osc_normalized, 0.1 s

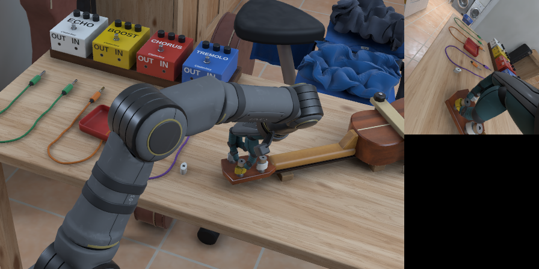R 486 5 77, 0 0 -100, 16 99 0, 9, tips 13 24 104, 13 55 105, 6 37 56. Base. Camera -300 -484 878, 62 47 -63, 63 -77 5

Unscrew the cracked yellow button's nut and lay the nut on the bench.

[-0.004, 0.003, -0.004, -0.010, 0.004, -0.319, 0.77, 0.000, 0.000, 0.000, 0.000, 0.000, 0.000, 0.000, 0.000, 0.000, 0.000, 0.000, 0.000]
